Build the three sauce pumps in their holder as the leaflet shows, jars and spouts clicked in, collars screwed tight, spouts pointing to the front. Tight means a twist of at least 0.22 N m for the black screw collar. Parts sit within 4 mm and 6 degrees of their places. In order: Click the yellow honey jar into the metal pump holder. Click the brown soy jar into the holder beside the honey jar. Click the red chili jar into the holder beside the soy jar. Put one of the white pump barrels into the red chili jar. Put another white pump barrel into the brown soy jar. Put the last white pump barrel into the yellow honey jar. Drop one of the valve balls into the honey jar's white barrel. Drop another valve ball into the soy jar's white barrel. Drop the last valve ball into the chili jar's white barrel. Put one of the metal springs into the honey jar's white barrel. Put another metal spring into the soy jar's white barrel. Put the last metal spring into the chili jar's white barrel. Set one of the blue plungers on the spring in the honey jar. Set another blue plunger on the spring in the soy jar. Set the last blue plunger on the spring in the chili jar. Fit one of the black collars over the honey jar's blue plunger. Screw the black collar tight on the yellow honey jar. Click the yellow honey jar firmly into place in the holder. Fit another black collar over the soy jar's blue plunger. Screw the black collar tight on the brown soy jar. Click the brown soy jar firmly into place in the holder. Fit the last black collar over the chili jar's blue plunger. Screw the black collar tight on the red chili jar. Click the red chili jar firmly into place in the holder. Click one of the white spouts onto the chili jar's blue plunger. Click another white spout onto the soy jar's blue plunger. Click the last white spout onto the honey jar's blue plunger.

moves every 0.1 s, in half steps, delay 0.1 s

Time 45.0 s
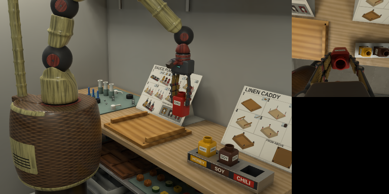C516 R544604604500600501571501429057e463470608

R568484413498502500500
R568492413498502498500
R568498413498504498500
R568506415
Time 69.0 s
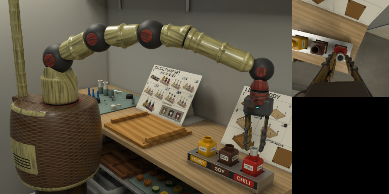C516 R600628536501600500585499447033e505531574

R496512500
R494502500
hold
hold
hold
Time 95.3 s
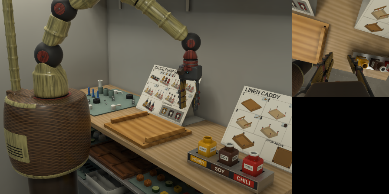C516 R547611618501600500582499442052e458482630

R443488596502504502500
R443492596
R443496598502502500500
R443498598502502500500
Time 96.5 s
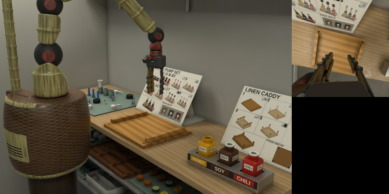C516 R512611680501600500578499438052e437472656

R443500598502504500500
R443500598
R443502598504502500500
R443502598504502500500
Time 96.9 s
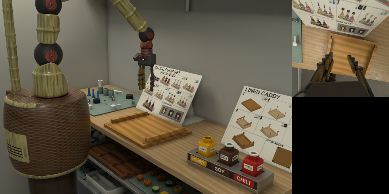C516 R500612701501600500577499436052e432471664

R443502598502502500500
R445502598502502502500
R445502598502504502500
R445500598
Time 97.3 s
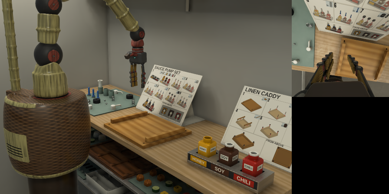C516 R488613722501600500576499435052e428473673

R445500598502502500500
R445502598502502500500
R445502598504502500500
R445502596504502500500
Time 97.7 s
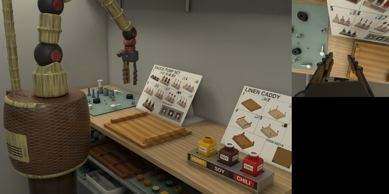C516 R476614743502600500574499433052e425475684

R445500596502502500500
R445502596502504502500
R447502598
R447502596502502500500
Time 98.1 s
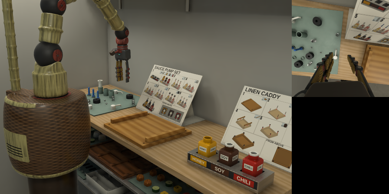C516 R464615763501600500573499431052e421480695

R447502596502502500500
R445500596
R445500596504502500500
R447502596504504500500
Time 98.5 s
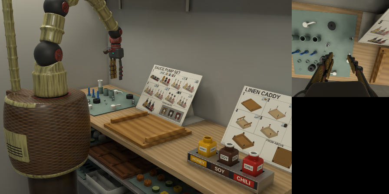C516 R452616784502600500572499430052e417486707

R447502594
R447502594502502500500
R445500594502502500500
R445502594
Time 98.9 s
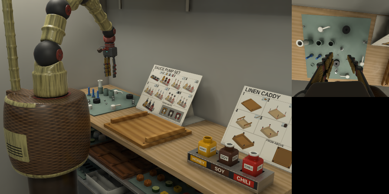C516 R441617805502600501570499429052e412495719

R445502594502502500500
R445502594502504500500
R445500594
R447502594504502500500
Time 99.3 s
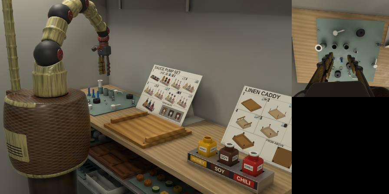C516 R429618826502600500569499427052e407509732

R450510589504502500500
R454520579
R472534548502502500500
R489544517
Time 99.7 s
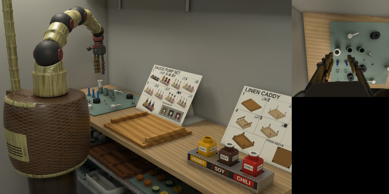C516 R418622845502600501568499426053e403527743

R502530496
R503508492
R502494494
hold
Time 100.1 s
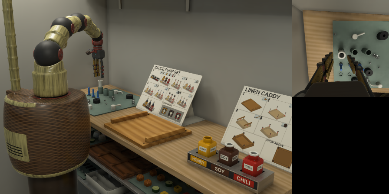C516 R418627846502600501567500426052e403529743

hold
hold
R502496494
R505496490
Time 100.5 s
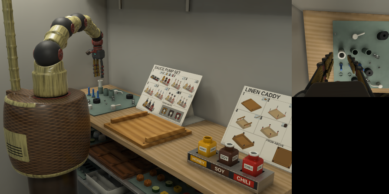C516 R418628846502600501567499426052e403530743

R505496488
hold
hold
R500498496
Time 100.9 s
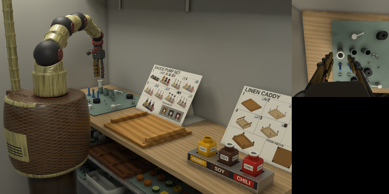C516 R419628845502600501567500426052e403529743

R502514494500500502500
R503528490498500504500
R503532490498500504500
R500524494
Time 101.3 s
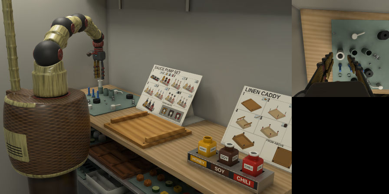C516 R419632844500600500567500426052e404532744

R500510496
hold
hold
hold
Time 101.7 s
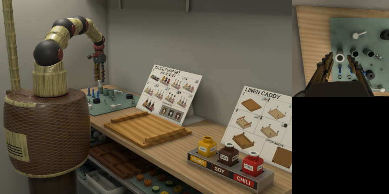C516 R419635845500600500567500426052e404533744

hold
hold
R498494494
hold
hold
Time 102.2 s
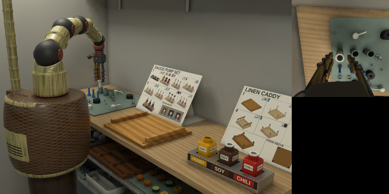C516 R419635844500600500567500426052e404533744

hold
hold
R500496498
R500496500
hold
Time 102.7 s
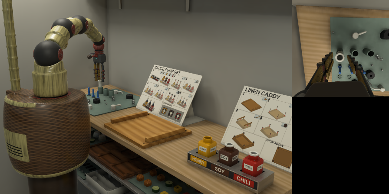C516 R419635845500600500567500426052e404534744

hold
hold
R500494496500500500476
hold
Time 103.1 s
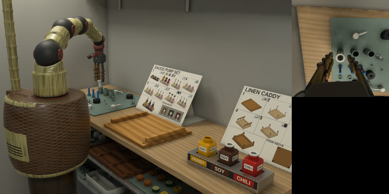C516 R419635845500600500567500426052e404534744

hold
hold
hold
hold
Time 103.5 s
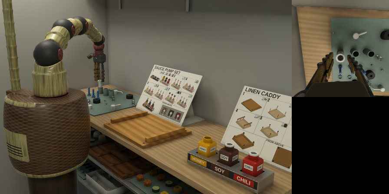C516 R419635845500600500567500426045e404534744

hold
hold
hold
hold
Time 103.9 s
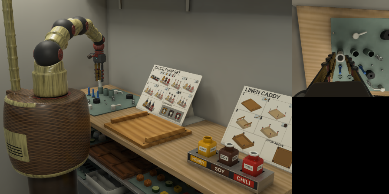C516 R419635845500600500567500426034e404534744

R498490494500500500493
R498466494
R500438494
R507410484502500500504
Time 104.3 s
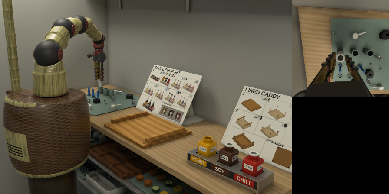C516 R419629845500600500567500426033e404530743

R516404467
R533426436500502500500
R547462409
R556484396498504502500
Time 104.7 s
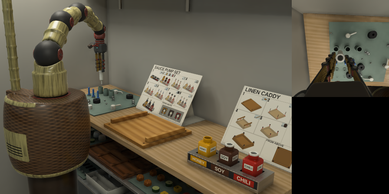C516 R425615833500600501567501425033e407510734

R556484396
R554484396498502500500
R553484398498502500500
R553484398498504500500
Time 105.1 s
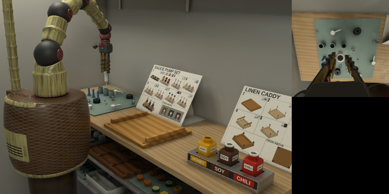C516 R437613812500600501565501424033e412495720

R556486396
R556486396498502500500
R556486396498504500500
R554486396
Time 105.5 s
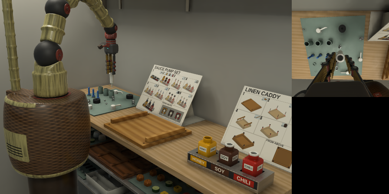C516 R448611790499600501563501422033e416484707

R553486398498502500500
R555488398498502500500
R555488398498504498500
R556490396
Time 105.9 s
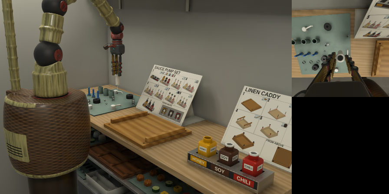C516 R460609769500600501561501421033e419477694

R555490398498504500500
R556492396
R555492398498502500500
R555490398498502498500
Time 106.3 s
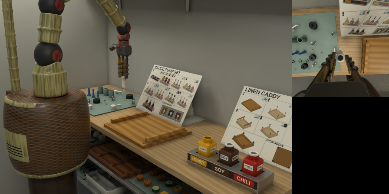C516 R471608748499600501560501420033e422472682

R556490396498504498500
R556492396498504500500
R555492398
R555492398498502500500
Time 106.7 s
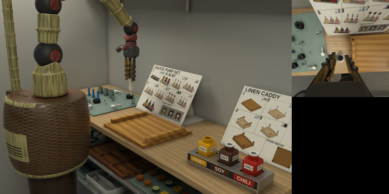C516 R483606726499600501558501419033e425469671

R555492398498504498500
R553492398
R553492398498504498500
R555492398
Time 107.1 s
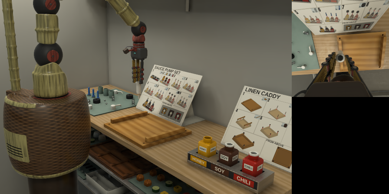C516 R494605705500600501556501417033e427467662

R555490398498502500500
R555490398496502500500
R555492398496504500500
R555492400498504498500
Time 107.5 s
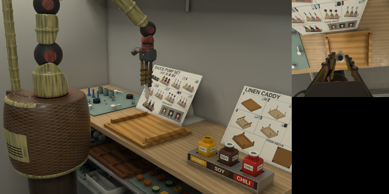C516 R506604683499600501554501416033e432467654

R553492400
R553490398498502498500
R553490398498504500500
R553492398
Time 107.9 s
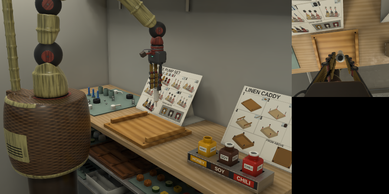C516 R518603662499600501552502415033e437469647

R555492398498504498500
R555490400
R553490400496502498500
R553492398496502500500
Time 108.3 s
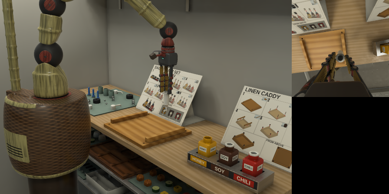C516 R529602640500600501551501414033e444472639

R553492398498504500500
R555492398
R553492398498504498500
R553490400
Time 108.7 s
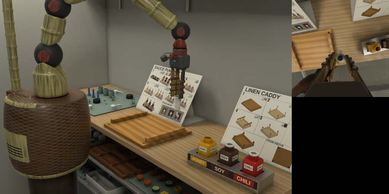C516 R541601619499600501548501413033e453477630

R553490400498502498500
R553490400498504498500
R553492400
R553492400498502498500
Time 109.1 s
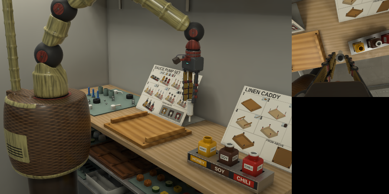C516 R553600597499600501546501411033e462484620

R551492399498502498500
R549498401498504498500
R545506409
R528530442
